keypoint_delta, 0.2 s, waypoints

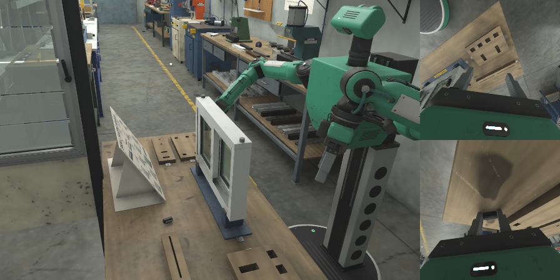R -19 760 1605, -41 88 24, -51 0 -86, 33. L 273 391 650, -23 97 -7, -38 -16 -91, 76. Base. Camera 1577, 1 44 90, 100 -2 0

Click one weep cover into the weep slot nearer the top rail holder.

R501481496496500492505499507 L500500500 B500500500
